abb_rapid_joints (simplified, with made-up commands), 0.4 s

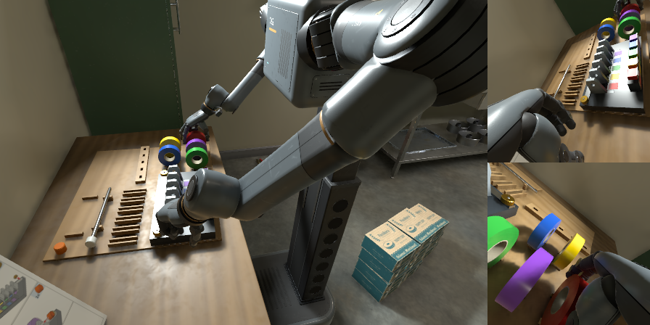R joints -35 60 -23 114 -5 -28 64, 343 -371 64, 0 0 -100, 100 -6 0, 84, tips 16 -2 123, 28 98 125, 6 98 125, -13 40 63. L joints 73 97 -126 124 17 0 49, 417 280 182, 0 0 -100, -66 75 0, 32, tips 17 -22 123, 26 -71 125, 6 -72 125, -13 -41 67. Torso joints 875. Base. Camera 394 718 673, -20 -80 -56, -97 23 2
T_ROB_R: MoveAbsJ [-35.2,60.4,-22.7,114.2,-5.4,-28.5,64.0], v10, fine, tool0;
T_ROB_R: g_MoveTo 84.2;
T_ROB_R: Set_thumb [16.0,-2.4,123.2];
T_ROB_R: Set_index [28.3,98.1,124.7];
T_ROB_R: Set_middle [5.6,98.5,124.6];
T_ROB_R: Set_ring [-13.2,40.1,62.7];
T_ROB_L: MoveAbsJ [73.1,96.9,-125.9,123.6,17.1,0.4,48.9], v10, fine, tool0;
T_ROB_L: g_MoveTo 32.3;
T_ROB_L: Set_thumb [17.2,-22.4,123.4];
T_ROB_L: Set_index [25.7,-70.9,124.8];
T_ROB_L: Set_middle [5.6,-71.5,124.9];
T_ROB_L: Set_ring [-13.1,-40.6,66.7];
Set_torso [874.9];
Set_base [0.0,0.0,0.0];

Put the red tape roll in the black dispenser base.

T_ROB_R: MoveAbsJ [-42.9,70.0,-13.9,127.3,0.8,-33.7,66.0], v200, fine, tool0;
T_ROB_R: g_MoveTo 69.2;
T_ROB_R: Set_thumb [17.5,20.3,124.0];
T_ROB_R: Set_index [27.3,86.7,126.4];
T_ROB_R: Set_middle [5.6,87.4,124.5];
T_ROB_R: Set_ring [-13.2,40.1,59.1];
T_ROB_L: MoveAbsJ [73.1,97.0,-125.9,123.5,17.1,0.5,48.9], v10, fine, tool0;
T_ROB_L: g_MoveTo 32.7;
T_ROB_L: Set_thumb [17.0,-21.8,123.4];
T_ROB_L: Set_index [25.6,-71.4,124.7];
T_ROB_L: Set_ring [-13.2,-40.6,66.8];
Set_base [0.1,0.0,0.0];
